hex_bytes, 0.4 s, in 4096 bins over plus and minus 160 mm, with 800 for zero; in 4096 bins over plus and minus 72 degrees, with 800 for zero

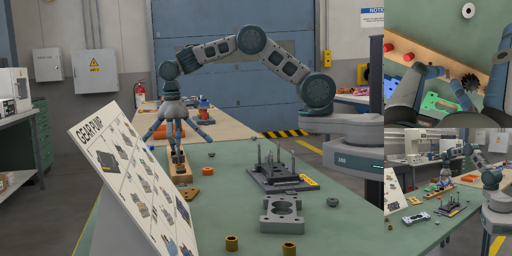R -75 267 1322, 0 100 0, -25 1 -97, 20, tips 0 -20 157, 124 0 138, 0 20 157, -124 0 138. Base. Camera 1177, -1 16 99, 100 6 0

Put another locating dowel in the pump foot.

800800800800800800F1C8008578018008008008007B1801800800800800800800
